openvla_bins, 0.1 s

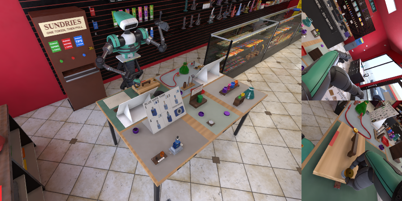R -159 -166 1845, 2 76 65, 90 -30 33, 13, tips 15 26 124, 16 66 126, 6 43 65, -10 41 59, -22 41 53. L 120 -771 1597, -32 51 -80, -93 -34 15, 96, tips 15 12 123, 21 -106 124, 4 -106 125, -13 -107 122, -28 -104 102. Base. Camera 1136, -2 -76 -65

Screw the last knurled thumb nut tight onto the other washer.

127 129 129 128 134 133 0 128 128 128 128 128 128 128 128 128 128 128 128 128 128 128 128 128 128 128 128 128 255 128 128 128 128 128 128 128 128 128 128 128 128 128 128 128 128 128 128
